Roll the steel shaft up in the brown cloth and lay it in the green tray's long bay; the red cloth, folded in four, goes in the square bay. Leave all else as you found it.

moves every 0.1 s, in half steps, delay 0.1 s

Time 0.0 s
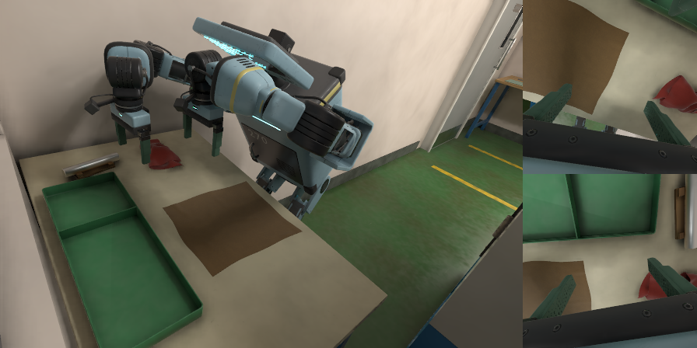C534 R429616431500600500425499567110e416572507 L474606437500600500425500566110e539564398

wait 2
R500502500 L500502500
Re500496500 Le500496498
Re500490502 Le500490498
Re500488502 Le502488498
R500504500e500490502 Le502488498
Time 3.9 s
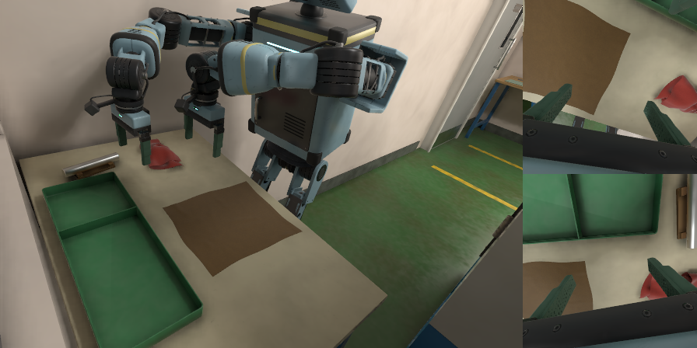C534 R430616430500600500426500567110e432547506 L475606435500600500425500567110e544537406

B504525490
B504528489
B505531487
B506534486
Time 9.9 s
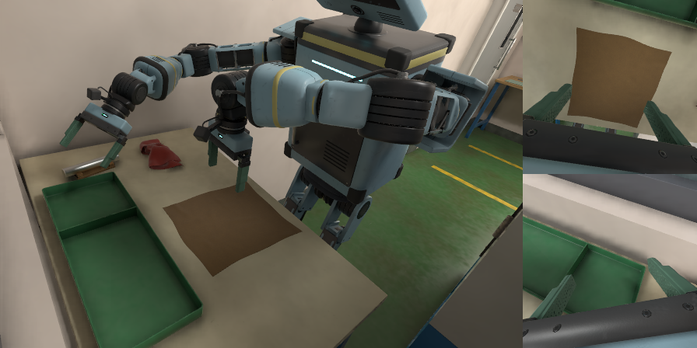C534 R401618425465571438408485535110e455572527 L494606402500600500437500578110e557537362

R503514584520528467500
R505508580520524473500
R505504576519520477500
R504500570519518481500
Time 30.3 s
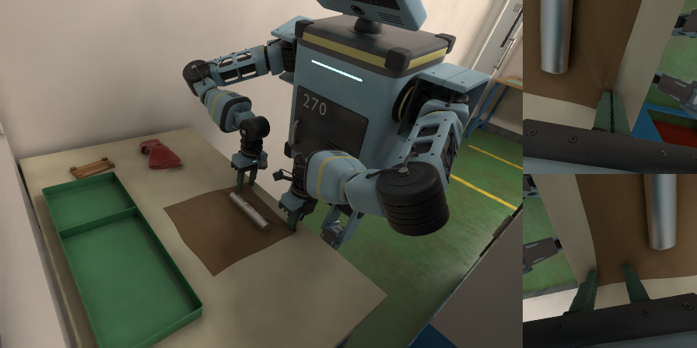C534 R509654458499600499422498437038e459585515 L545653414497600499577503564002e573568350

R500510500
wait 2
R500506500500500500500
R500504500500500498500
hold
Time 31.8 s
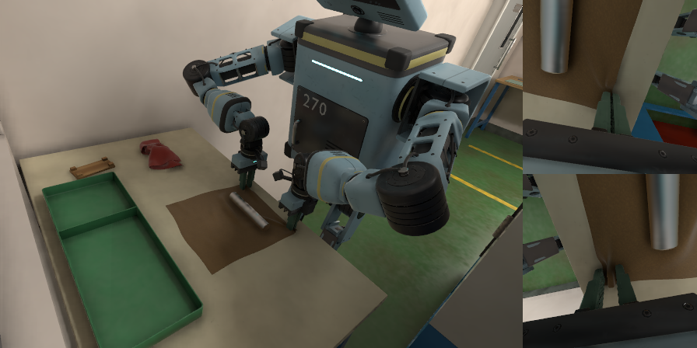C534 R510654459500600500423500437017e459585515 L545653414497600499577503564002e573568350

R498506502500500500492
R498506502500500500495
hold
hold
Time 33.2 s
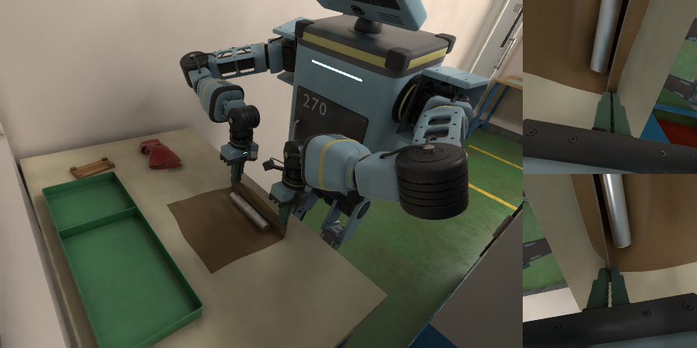C534 R500643451500600500422499437006e456577514 L535641406497600499577503564002e575556347

R464518470 L454524463
R468534474e503504488 L460540468
R473540478 L466546472
R479536483 L473544478
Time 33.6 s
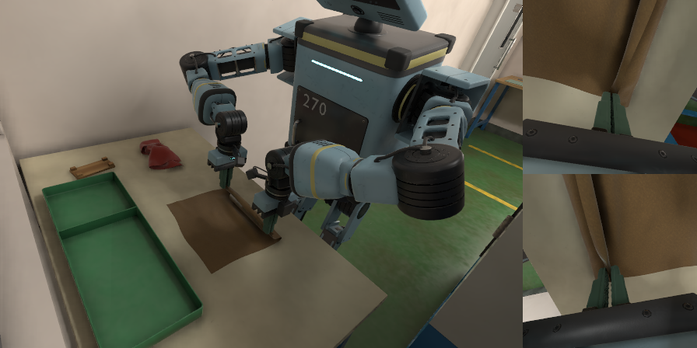C534 R492647445500600500423500437006e456577512 L525645398498600498577503564002e574558348

R485530487500500500509 L479536483500500500513
R490516491 L489520491
R496506498 L496506496
hold
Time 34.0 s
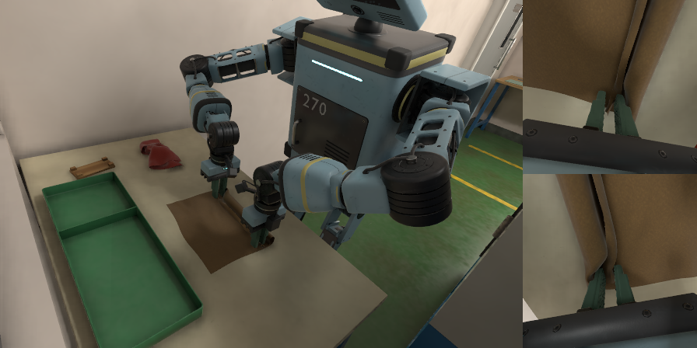C534 R488653442500600500423500437015e457579510 L520652394498600499577502564015e572563349

hold
hold
hold
hold
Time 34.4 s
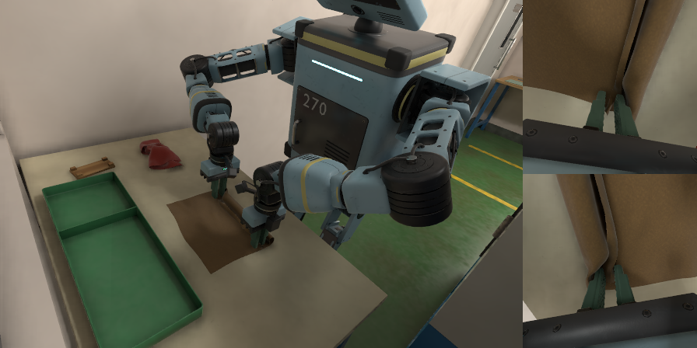C534 R488653442500600500423500437016e457579510 L520652394498600498577503564015e572563349

hold
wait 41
R500498500 L500498500
R500484500 L500484500
R502468498 L502468498
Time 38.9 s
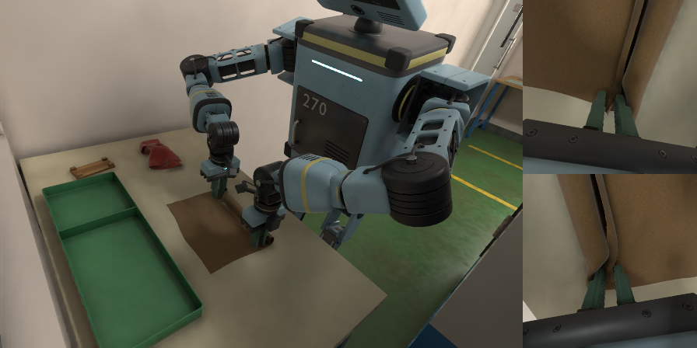C534 R488652442500600500423500437016e457579510 L520651394498600498577502564015e573562349

R517460489 L509454487e517464487
R535460478 L522448471
R556470461 L539450448500502498500
R573484448502502500500 L550456433
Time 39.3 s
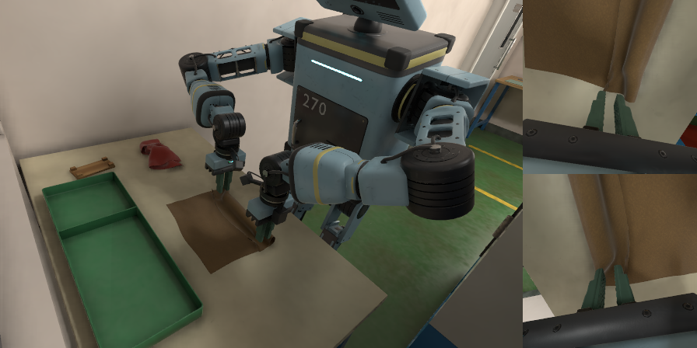C534 R493644438500600499422499437016e457577507 L523642389498600498577503564015e577556346

R581498445 L555460425502500498500
R577504451e533512420 L554462429502500496500
R556506465 L541470446
R533506478 L526482466
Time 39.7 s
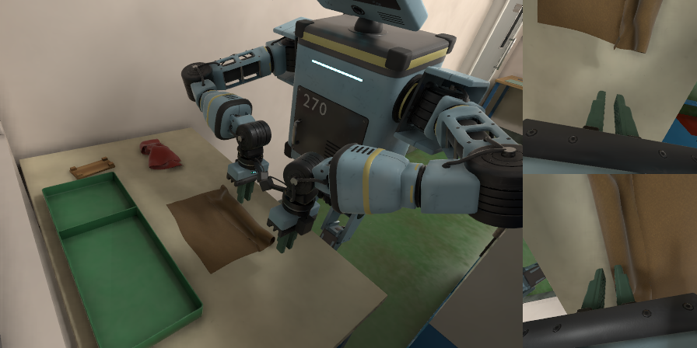C534 R510643427500600501422500437016e463579490 L535633374500600500577501563015e595550339

R517506491 L511494483
L502498494
hold
hold
R494500496
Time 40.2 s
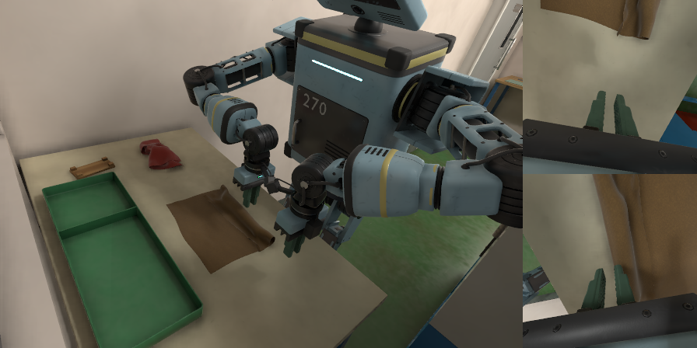C534 R513644425500600500422500438016e465580485 L537631371500600500577500563015e601549338

R489502491
R490514491
R494524494
R485518487
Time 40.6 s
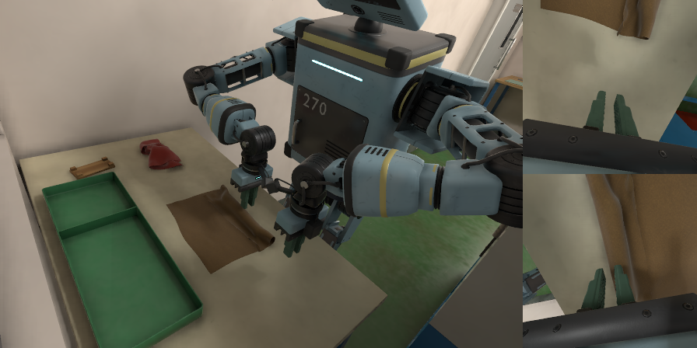C534 R511645424500600500422500438016e465581485 L537631371500600500577500563015e601549338

R469506476
R460506470
R460506468
R460506468
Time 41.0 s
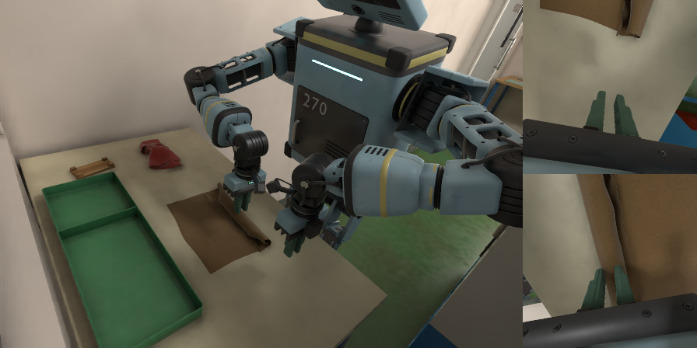C534 R506647419500600500422500438015e466581484 L538632371500600500577500563015e601549338

R460500470500500500500 L500498500
R475492482
R494480496
R523480517
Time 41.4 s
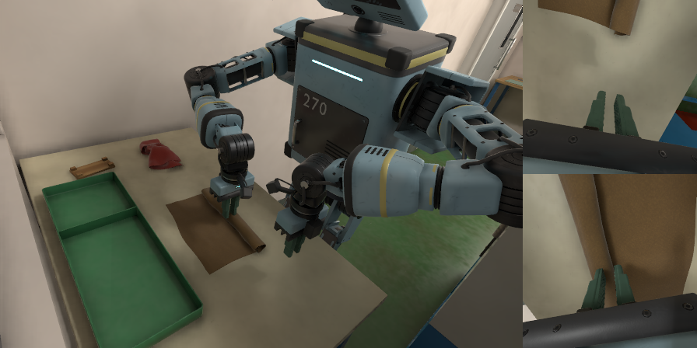C534 R499646414501600501422501437016e466580482 L538632371500600500577500563015e601549338

R544496537e493498510
R534516528
R508524506
R483518487
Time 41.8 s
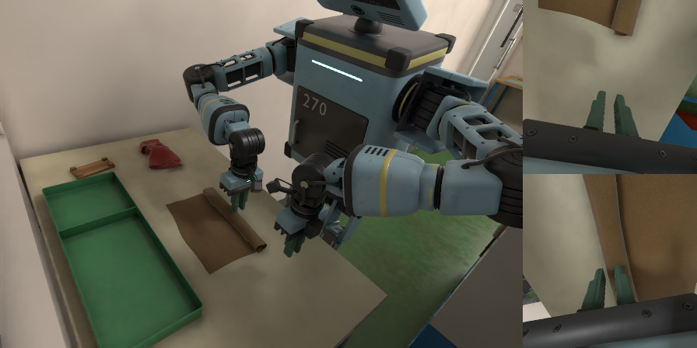C534 R505645419500600500422500437016e465579484 L538631371500600500577500563015e601549338

R468508474
R462508470
R460508468
R458504467
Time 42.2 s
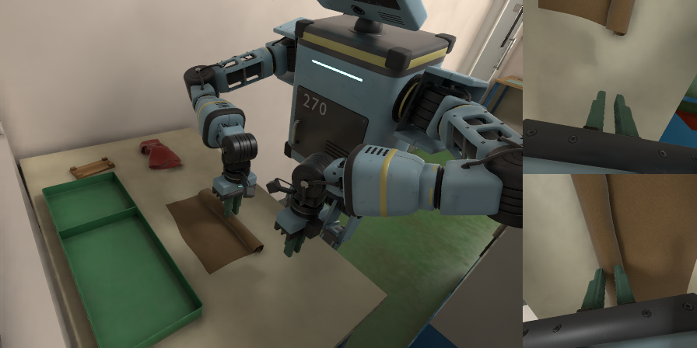C534 R499647414500600501422501437016e466579482 L538631371500600500577500563015e601549338

R462502470
R477492483
R494478498
R523480517
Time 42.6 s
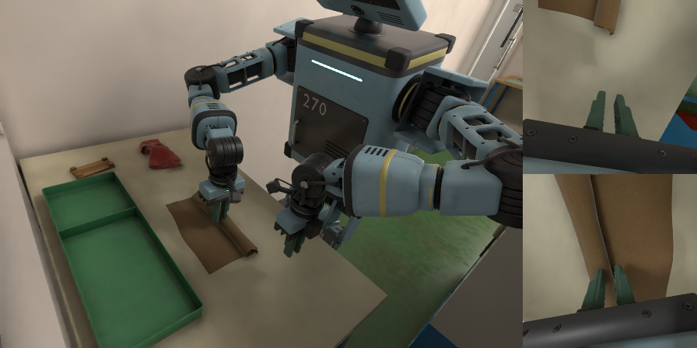C534 R492646409500600501422501437016e467578480 L537632371500600500577500563015e601549338

R544496535
R532516528
R508526506
R485520487e504500492
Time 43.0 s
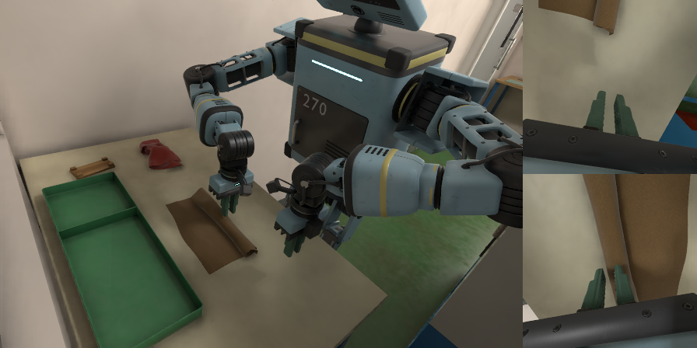C534 R498645414500600500422500437016e466579482 L538631371500600500577500563015e601549338

R468506474
R460506470
R460506470
R460506468
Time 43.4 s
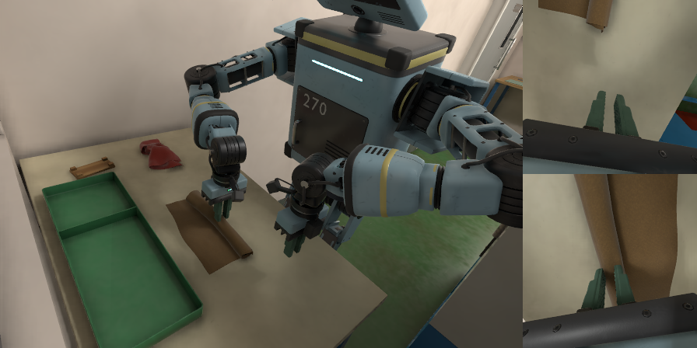C534 R493647409500600500422500437016e467578480 L538631371500600500577500563015e601549338

R462504470
R477508483
R490508493
hold
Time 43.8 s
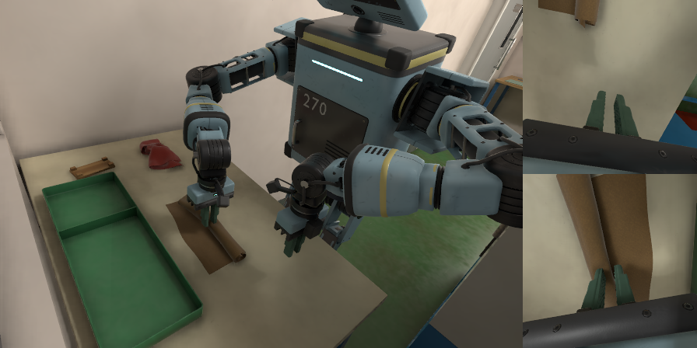C534 R486647403500600501422501437016e468578477 L538631371500600500577500563015e601549338

hold
R500504502
R500492500
R502478502
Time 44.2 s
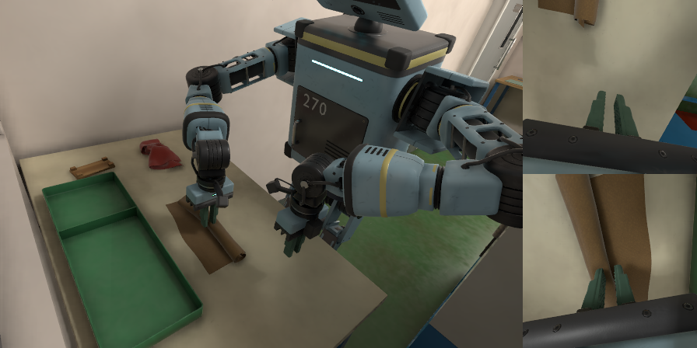C534 R486647403500600501422501437015e468578477 L538632371500600500577500563015e601549338

R523480519
R542498535
R532518526
R508524506
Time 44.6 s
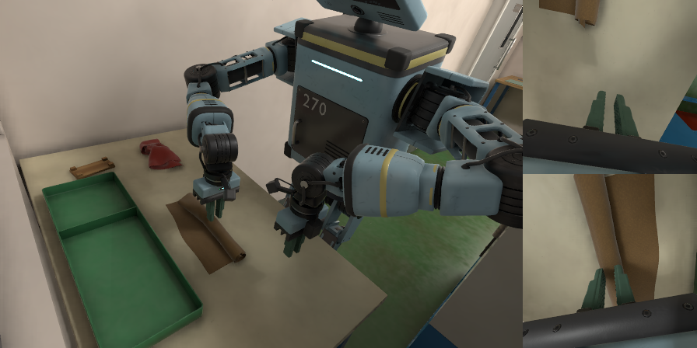C534 R491644407500600501422500437016e467577479 L537631371500600500577500563015e601549338

R485518487e507500490
R469508474e507492482
R462506470
R462506470
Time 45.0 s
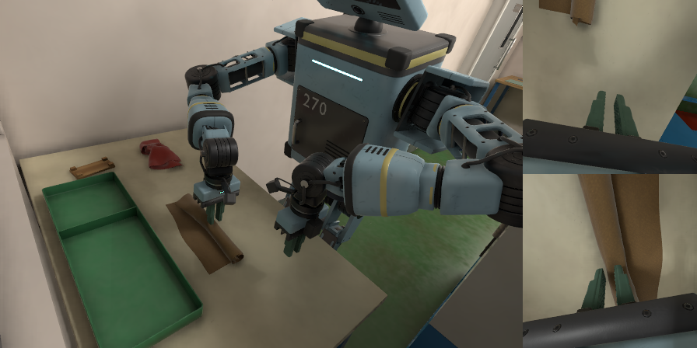C534 R488647405500600500422500437016e468577478 L538631371500600499577500563015e601549338

R462504468
R464502470500500500497
R477490483
R494478496
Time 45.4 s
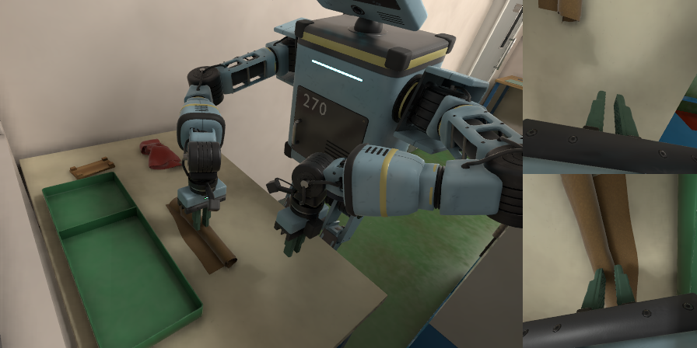C534 R480647399500600501422501437013e470577473 L538631371500600499577500563015e601549338

R521480517
R542498535
R532518528
R510526507500500500503
